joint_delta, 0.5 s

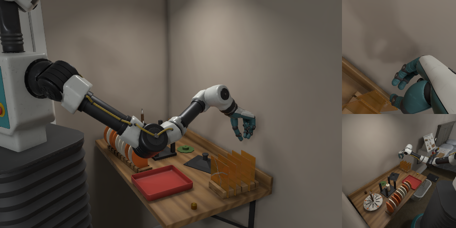R joints 29 43 79 18 -71 15, 534 -598 202, 3 -20 -98, 89 -44 12, 14, tips 15 32 124, 24 61 125, 7 62 125, -10 40 66, -21 38 60. Torso joints 387. Base. Camera -608 -968 666, 81 50 -30, 52 -85 -1

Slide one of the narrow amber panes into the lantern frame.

R560471370464491479501t500500500i500500500m500500500r500500501l500501500 B500500500
